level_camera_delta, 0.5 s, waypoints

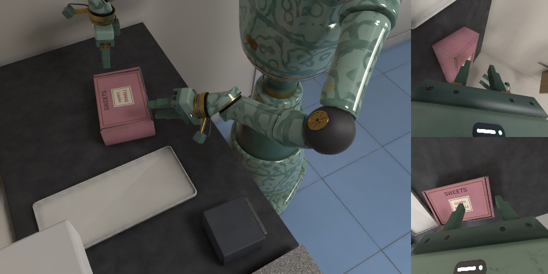R -293 710 813, -16 99 -5, -28 0 96, 70. L -131 737 627, -93 31 17, -33 -94 -10, 40. Base. Camera 880, 0 81 59, 100 0 0

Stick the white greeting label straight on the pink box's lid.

done
